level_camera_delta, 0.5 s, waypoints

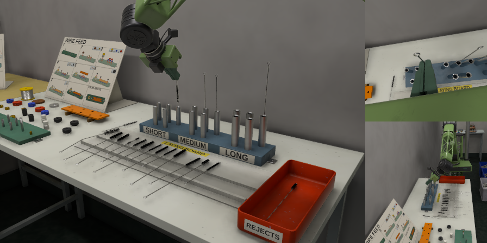R -18 237 1078, 43 71 56, 84 -7 -54, 0. Base. Camera 1206, 0 33 94, 100 1 0

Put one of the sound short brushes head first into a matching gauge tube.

R506502510506508507499 B501500500
